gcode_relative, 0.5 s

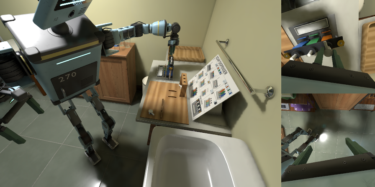R 362 -276 296, 10 13 -99, 75 -66 -1, 110. L 225 801 172, 1 1 -100, -9 100 1, 26. Base. Camera 823 -210 657, -54 54 -64, 72 70 -1

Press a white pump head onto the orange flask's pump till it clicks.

T2 G91 G1 X0.3 Y-0.3 Z-3.7 A0.0 B0.0 C0.0 S17.0
